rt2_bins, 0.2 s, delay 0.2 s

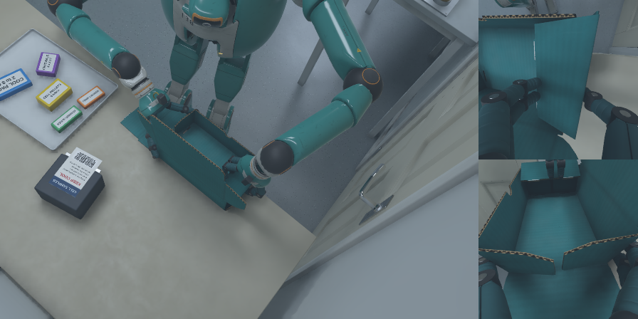R 451 63 882, 32 81 -50, 93 -37 1, 126, tips 0 -90 136, 12 90 137, -12 85 140. L 529 266 925, -7 -23 -97, 30 92 -24, 53, tips 0 37 145, 12 -32 146, -12 -34 147. Base. Camera 992 248 1963, -45 0 -89, -34 93 17

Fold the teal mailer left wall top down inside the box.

0 128 128 128 128 128 128 0 128 128 128 128 128 128 128 128 128 128 128 128 123 129 128 177 128 127 128 128 128 128 128 128 128 128 128 128
